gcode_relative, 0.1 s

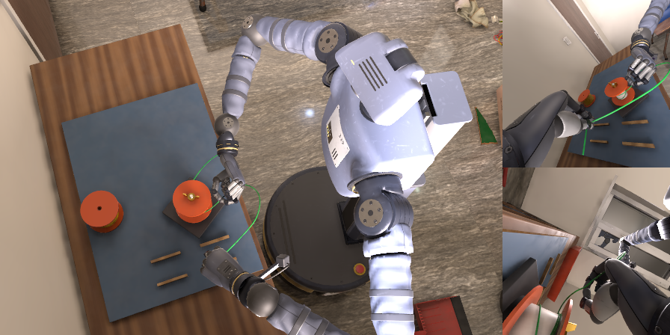R 434 48 925, 68 70 -24, -71 70 3, 0, tips 17 41 106, 20 50 108, 6 45 63, -10 43 56, -22 42 51. L 461 231 1018, 24 -22 -95, -58 75 -32, 0, tips 16 -44 125, 24 -51 126, 7 -48 126, -10 -43 56, -22 -42 51. Base. Camera 429 506 2355, -7 -36 -93, -99 15 1

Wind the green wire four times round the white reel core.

T1 G91 G1 X2.1 Y-5.6 Z0.2 A1.3 B-0.6 C-0.6 S0.3
T2 G91 G1 X3.5 Y-1.5 Z-9.4 A-0.1 B1.0 C0.4 S0.0
